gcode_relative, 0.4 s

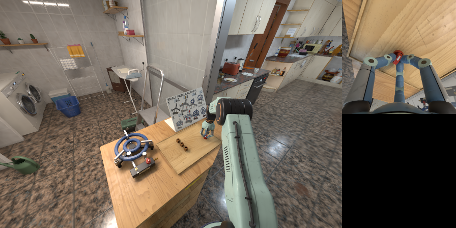R 514 -335 35, 0 1 -100, 96 29 0, 9, tips 0 -16 147, 8 7 145, -8 7 145. Base. Camera 50 174 713, 74 -33 -59, -41 -91 0

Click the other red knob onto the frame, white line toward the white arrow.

G91 G1 X-1.3 Y12.1 Z61.6 A0.0 B0.0 C3.6 S0.0
